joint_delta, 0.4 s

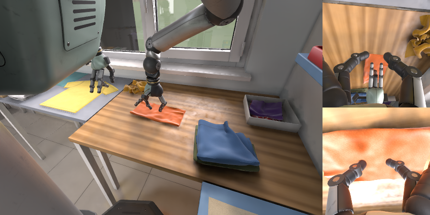R joints 68 32 -105 92 -63 -20 79, 466 -153 34, 2 1 -100, 35 94 2, 39, tips 0 -29 145, 23 102 129, 0 27 146, -23 101 131. L joints 92 25 -115 97 -58 -2 -36, 522 84 160, 4 -12 -99, 95 -29 8, 28, tips 0 24 145, 23 -103 129, 0 -22 146, -23 -103 129. Torso joints 836. Base. Camera -160 -244 482, 81 8 -58, 6 -100 -5

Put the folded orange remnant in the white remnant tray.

R481488494469523496479501t500500500i500501500m500500500r500503497 L500499500498500501499499t500500500i500501500m500501500r500501500 B500500500
